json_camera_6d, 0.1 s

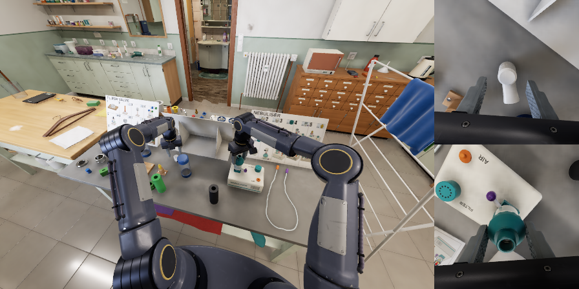R 109 76 723, 0 73 68, -89 32 -34, 50. L -258 56 884, 0 73 68, 97 -17 18, 54. Base. Head 14 43. Camera 708, 0 -73 -68
{"right": {"position": [0.109, 0.076, 0.723], "rotation": [0.460, 0.606, -0.648, -0.888, 0.316, -0.335], "gripper": 0.050}, "left": {"position": [-0.258, 0.056, 0.884], "rotation": [-0.249, -0.662, 0.706, 0.968, -0.170, 0.182], "gripper": 0.054}, "base": [0.000, 0.000, 0.000], "head": [0.249, 0.751]}

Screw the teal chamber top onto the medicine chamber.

{"right": {"position": [0.109, 0.078, 0.725], "rotation": [0.461, 0.606, -0.648, -0.888, 0.316, -0.335], "gripper": 0.040}, "left": {"position": [-0.258, 0.056, 0.884], "rotation": [-0.250, -0.662, 0.707, 0.968, -0.170, 0.182], "gripper": 0.054}, "base": [0.000, 0.000, 0.000], "head": [0.248, 0.751]}
